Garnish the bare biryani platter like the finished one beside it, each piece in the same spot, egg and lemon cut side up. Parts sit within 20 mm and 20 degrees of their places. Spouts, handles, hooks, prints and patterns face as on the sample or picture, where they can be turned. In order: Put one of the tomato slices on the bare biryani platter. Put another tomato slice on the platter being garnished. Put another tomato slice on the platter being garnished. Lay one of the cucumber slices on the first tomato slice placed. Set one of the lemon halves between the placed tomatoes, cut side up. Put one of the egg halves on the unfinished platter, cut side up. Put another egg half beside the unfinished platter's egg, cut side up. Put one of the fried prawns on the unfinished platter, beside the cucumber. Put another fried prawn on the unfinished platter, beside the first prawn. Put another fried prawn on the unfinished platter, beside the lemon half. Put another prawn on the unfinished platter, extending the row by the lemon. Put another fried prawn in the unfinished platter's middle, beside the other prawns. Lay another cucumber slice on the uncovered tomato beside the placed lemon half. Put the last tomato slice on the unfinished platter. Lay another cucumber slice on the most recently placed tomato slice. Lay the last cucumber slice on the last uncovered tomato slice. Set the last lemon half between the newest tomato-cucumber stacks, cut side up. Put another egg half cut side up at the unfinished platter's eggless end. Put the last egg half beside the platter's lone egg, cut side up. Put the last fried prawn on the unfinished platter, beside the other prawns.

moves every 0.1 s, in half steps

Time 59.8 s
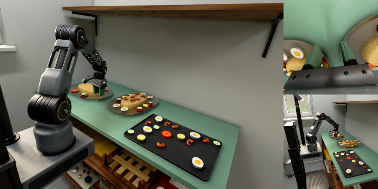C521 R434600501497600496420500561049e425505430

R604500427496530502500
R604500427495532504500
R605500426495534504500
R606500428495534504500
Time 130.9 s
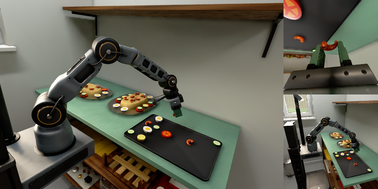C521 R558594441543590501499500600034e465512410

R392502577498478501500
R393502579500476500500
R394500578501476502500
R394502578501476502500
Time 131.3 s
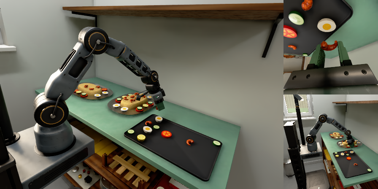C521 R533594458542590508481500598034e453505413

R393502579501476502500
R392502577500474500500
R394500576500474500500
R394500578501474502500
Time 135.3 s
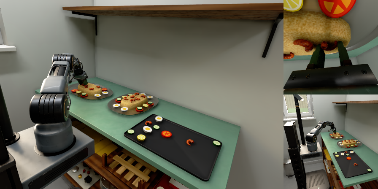C521 R387605559515591540406500535035e400542459

hold
hold
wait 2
R500480500
R505462496
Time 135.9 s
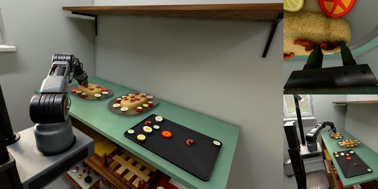C521 R387604559515591540406500535045e400542459

R529456477500504500500
R558466453500508500500
R584478433500512500500
R597490421498516501500
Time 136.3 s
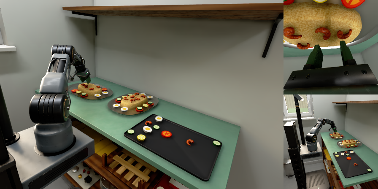C521 R398596551517590539408500540045e405527452

R601498417498520501500
R601500415498522501500
R601500415498524501500
R601500417498526501500
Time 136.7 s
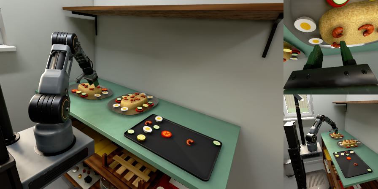C521 R416596536521591536414499551045e414513441

R603500416497526499500
R601502417497528499500
R602500414498530501500
R601500417498530501500
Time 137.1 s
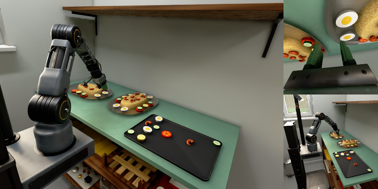C521 R437596519527591531425499567045e421505430

R603500416498532501500
R601502417496532502500
R602500414496534502500
R601500417498534501500
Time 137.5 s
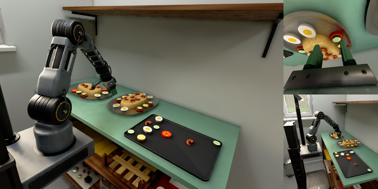C521 R461596499532592522444499583045e427501422

R603500416498534501500
R603500416498534501500
R602500414498534501500
R601500415498534501500
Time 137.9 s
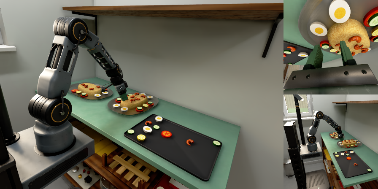C521 R482596482535593513466499594045e432499416

R601500417498534501500
R601500417500536500500
R601500417500534500500
R601500417498534501500
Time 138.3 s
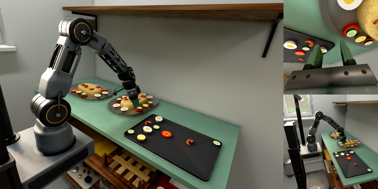C521 R502596464537593505490499599045e439499412

R601500417498532501500
R603500416498532501500
R602500414500532500500
R603500416500530500500
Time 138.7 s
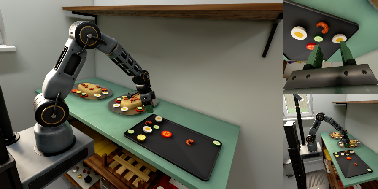C521 R523596447536593496513500599045e448502409

R603500416500528500500
R603500416498528501500
R601502417498526501500
R601504417500526500500
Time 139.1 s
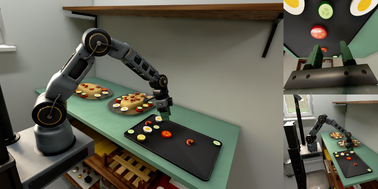C521 R541596432534594490530500596045e460508406

R601510417500524500500
R601518417500522500500
R590532426500518500500
R577544436500514500500
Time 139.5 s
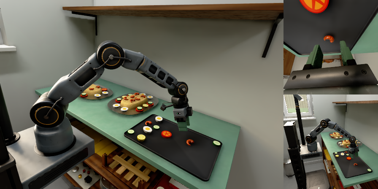C521 R563600413530594484546500589045e473518402

R552548458500510500500
R528544479500508500500
R511526495
hold
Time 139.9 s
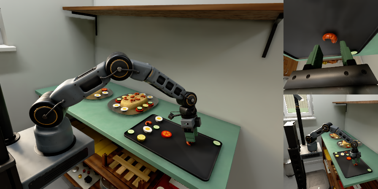C521 R570608407529594483551500586045e481527400

hold
R500500500
R500504500
R503516497500504500500
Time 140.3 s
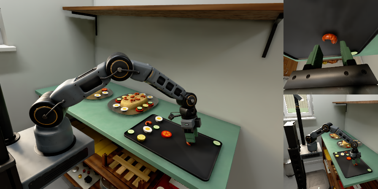C521 R571609407529594483551500586045e481527400

R507530495500508500497
R508532494
R507524495
R503512497500500500497
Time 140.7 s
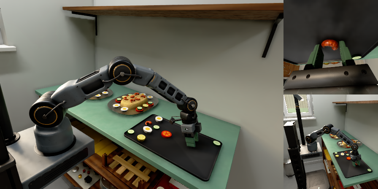C521 R572615406529594482554500584039e483530400

hold
R500500500500500500497
hold
R500500500500500500497
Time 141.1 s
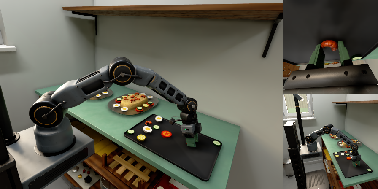C521 R572615406528594482554500584036e483531400

hold
hold
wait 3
R498480501
R495456504500498500500
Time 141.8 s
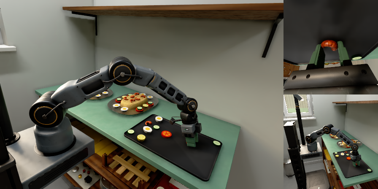C521 R572614406528594482554500584035e483530400

R484430518499492498500
R467420534500486500500
R441428556500478500500
R421448575500474500500
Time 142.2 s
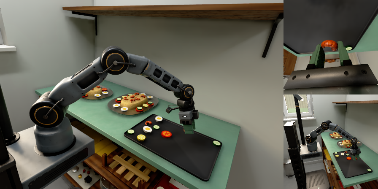C521 R565599412531594484546500589035e474519402

R409472587500472500500
R406488591501470502500
R404498591501466502500
R403500592500464500500
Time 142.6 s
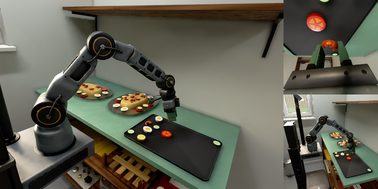C521 R549595428533594490529500596035e461508406

R403500592500462500500
R405502593501460502500
R405502593501458502500
R403502594501458502500
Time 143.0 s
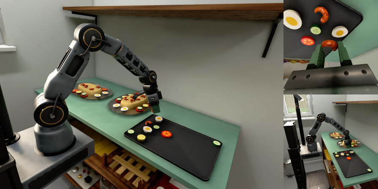C521 R526595449535594501498500600035e449503409

R403500592500456500500
R403502594500454500500
R402502595501454502500
R402500595501454502500
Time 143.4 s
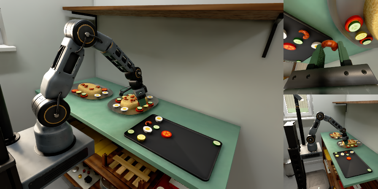C521 R506595468533594511467500594035e441500412

R403500594501454502500
R402502595501452502500
R402502595500452500500
R401502593500454500500
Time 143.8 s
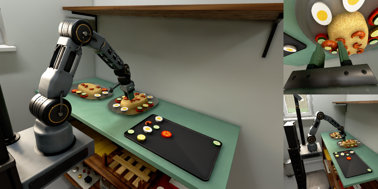C521 R488595485528594520441500581035e435500417

R401502593501454502500
R401502593501454502500
R401500593501454502500
R401500593500456500500
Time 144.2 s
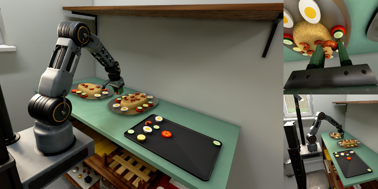C521 R465595506519594529416500554035e431503424

R401502593500456500500
R402502595501456502500
R401502593501460502500
R401500593501462502500
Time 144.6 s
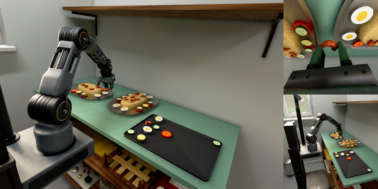C521 R447595522511594532405500530035e426508435

R400502591501464502500
R400502591500464500500
R402504590500468500500
R404504590503470501500
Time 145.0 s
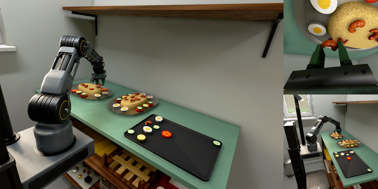C521 R427595541502594533400501505035e420519447

R408506585503474501500
R418508577501478502500
R437512560500486500500
R458514540500490500500
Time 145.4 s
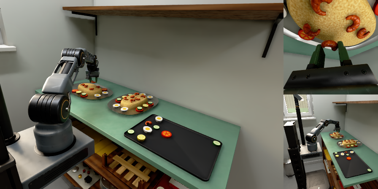C521 R407596558496594533401500487035e414535458

R478508520
hold
hold
hold
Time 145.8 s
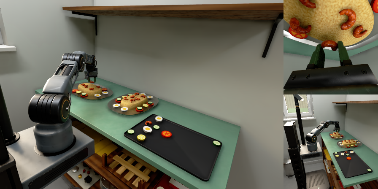C521 R404597561495594533401500485035e413540460

hold
hold
R498514501
R496528502
R498536501
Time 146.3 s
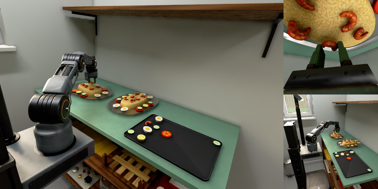C521 R404600561495594533401500485035e413541461

R500530500
R500520500
R500510500500500500513
hold
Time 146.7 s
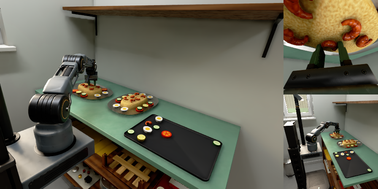C521 R404605561495594533401500485035e413543461

hold
R500500500
hold
hold
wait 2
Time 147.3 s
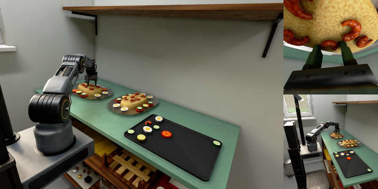C521 R404605561495594533401500485048e413543461

R500482500
R505464496
R527456477500498500500
R557466456497494499494
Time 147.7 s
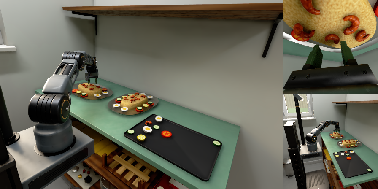C521 R406599559495594533401500484048e414538459

R582478436493490499500
R594492425488488498500
R598498419488486498500
R600502418486484497500
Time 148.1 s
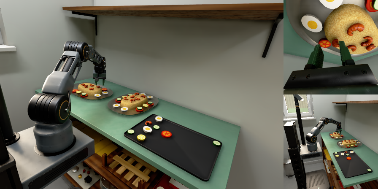C521 R427597543493596526403500475042e422524451

R600502420485482496500
R600504420485480496500
R601502417484478494500
R601502417484478494500
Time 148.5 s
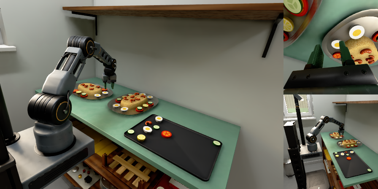C521 R448597526494599515408500461042e431517443

R602502419482478493500
R602504419481478491500
R602504419483476490500
R602502419483476490500
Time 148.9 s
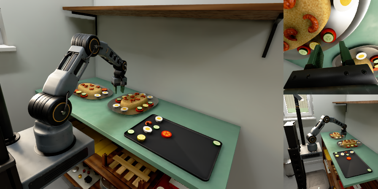C521 R469598509498600503415500447042e438514438

R604500418482474488500
R604498418483474486500
R604496418483474486500
R605496420483474486500
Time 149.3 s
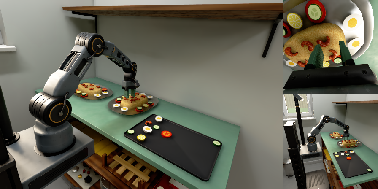C521 R490597492508599492427500432042e444512432

R605496420485474485500
R605496420486474482500
R605496420486472482500
R606496422486472482500
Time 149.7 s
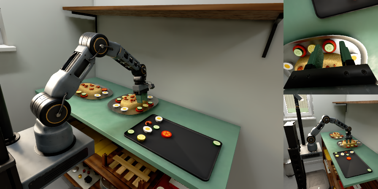C521 R511597476521597485441500419042e450511427

R608496423488474481500
R607496421489474481500
R606498422489474481500
R606496424489474481500
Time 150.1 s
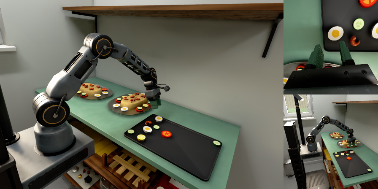C521 R533596460536592483457500410042e456512421

R608496423491474480500
R606496424494476481500
R606498424494476481500
R607498425494476481500
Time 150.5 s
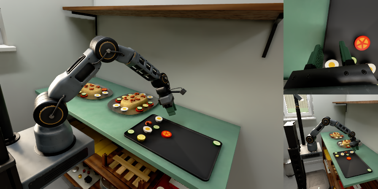C521 R552596446548586485471500404042e463514415

R607496425496478480500
R605498424497480482500
R605498424497480484500
R605502426497480484500
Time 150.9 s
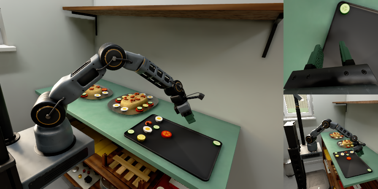C521 R576595428561579492488500401042e472519408

R605508426500482485500
R602516428500484485500
R593530434501486487500
R578540444500488489500
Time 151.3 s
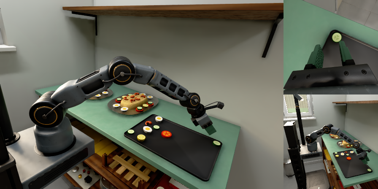C521 R596600414568573499498500400042e483530401

R552546464501490491500
R529542481
R511526495500496496500
hold
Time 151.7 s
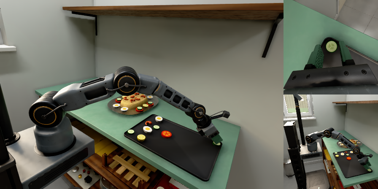C521 R601607410571571502503500400042e488540398

hold
hold
hold
R507508501
R512516502
